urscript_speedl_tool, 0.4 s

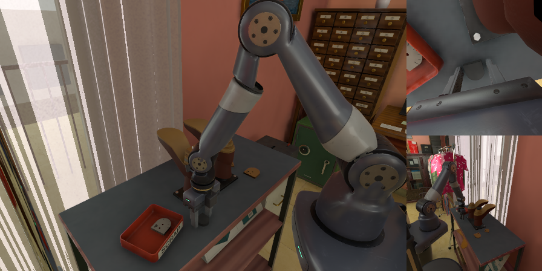R 9 558 533, 0 100 0, 69 0 73, 50. Camera 570, 1 45 89, 100 -3 0

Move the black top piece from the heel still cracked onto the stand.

speedl(in_tool([0.003, 0.005, -0.099, 0.00, 0.00, 0.00]), a=5)
rq_move(139)
